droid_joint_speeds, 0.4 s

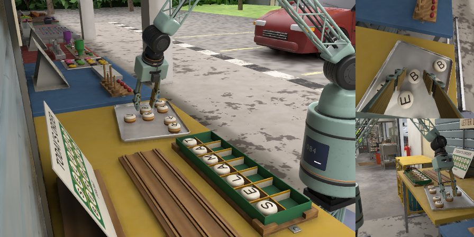R joints 25 39 105 -45 32 99, 727 -466 45, 3 -42 -91, -100 -6 0, 61. Torso joints 24. Camera 1198 912 532, -39 -85 -36, -91 42 -1

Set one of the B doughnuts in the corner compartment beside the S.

[0.00, 0.01, 0.00, -0.02, -0.01, 0.02, 0.65, 0.000]
